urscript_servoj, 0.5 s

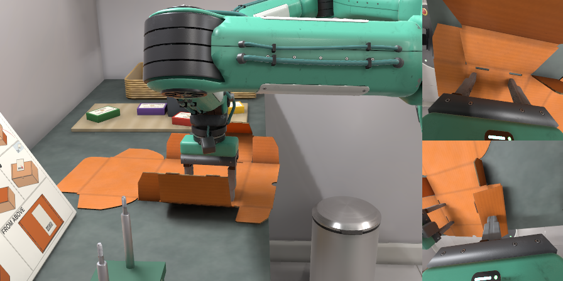R joints 90 41 -96 104 96 -74 54, 566 -136 101, -4 22 -97, 13 -97 -23, 0. L joints 97 26 -117 106 -91 65 -4, 525 85 15, 0 1 -100, 99 13 0, 74. Torso joints 608. Base. Camera 195 1018 518, 31 -88 -36, -95 -32 -3
servoj([1.5635, 0.7219, -1.6720, 1.8128, 1.6785, -1.2850, 0.9340]) # right
rq_move(255) # right
servoj([1.6845, 0.4516, -2.0445, 1.8446, -1.5874, 1.1425, -0.0648]) # left
rq_move(83) # left
set_torso([0.608])
set_base([0.000, 0.000, 0.0000])

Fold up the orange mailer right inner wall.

servoj([1.5824, 0.6441, -1.6385, 1.8461, 1.6808, -1.3052, 1.0499]) # right
servoj([1.6730, 0.4469, -2.0514, 1.8382, -1.5969, 1.1339, -0.0647]) # left
rq_move(82) # left
set_base([0.000, 0.000, -0.0003])
